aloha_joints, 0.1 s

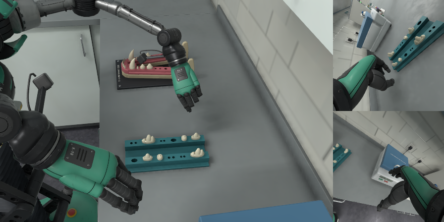R joints 69 70 -32 123 -105 98 -138, 427 -278 324, 0 0 -100, 100 0 0, 96, tips 15 -12 123, 21 106 124, 4 106 125, -13 107 122, -28 104 102. L joints 90 48 -94 82 108 -46 -61, 598 164 116, 33 6 -94, -18 98 0, 11, tips 15 -29 125, 15 -66 126, 6 -44 74, -10 -40 66, -21 -40 59. Torso joints 330. Camera 537 -549 800, -1 70 -71, 100 4 3
[1.571, 0.830, -1.636, 1.428, 1.887, -0.812, -1.057, 0.11, 0.015, -0.029, 0.125, 0.015, -0.066, 0.126, 0.006, -0.044, 0.074, -0.010, -0.040, 0.066, -0.021, -0.040, 0.059, 1.205, 1.224, -0.557, 2.149, -1.836, 1.718, -2.406, 1.00, 0.015, -0.012, 0.123, 0.021, 0.106, 0.124, 0.004, 0.106, 0.125, -0.013, 0.107, 0.122, -0.028, 0.104, 0.102, 0.330]

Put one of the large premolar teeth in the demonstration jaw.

[1.552, 0.672, -1.644, 1.300, 1.880, -0.784, -1.052, 0.11, 0.015, -0.029, 0.125, 0.015, -0.066, 0.126, 0.006, -0.043, 0.074, -0.010, -0.040, 0.066, -0.021, -0.039, 0.059, 1.206, 1.223, -0.557, 2.149, -1.835, 1.720, -2.405, 1.00, 0.015, -0.012, 0.123, 0.021, 0.106, 0.124, 0.004, 0.106, 0.125, -0.013, 0.107, 0.122, -0.028, 0.104, 0.102, 0.329]
